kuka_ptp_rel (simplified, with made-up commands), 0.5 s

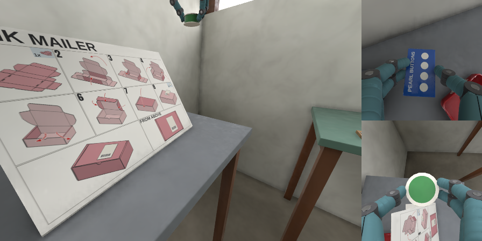R joints 130 45 -75 57 -110 103 -5, 687 -205 373, 41 -38 -83, -76 -65 -7, 49, tips 0 -33 145, 12 33 147, -12 33 146. L joints 94 60 -71 63 -106 53 -53, 756 326 86, 56 0 -83, 9 -99 6, 42, tips 0 29 145, 12 -27 146, -12 -33 147. Torso joints 413. Base. Camera 189 -25 203, 90 -26 -36, -28 -96 0

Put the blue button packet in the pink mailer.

R: PTP_REL {A1 0.06, A2 -0.04, A3 -0.01, A4 -0.05, A5 -0.01, A6 0.03, A7 -0.02}
R: GRIP(33.9)
L: PTP_REL {A1 8.10, A2 5.72, A3 -0.18, A4 16.95, A5 -9.22, A6 18.21, A7 33.97}
L: GRIP(27.4)
L: SET_index({index_x 0.0, index_y 1.1, index_z -1.0})
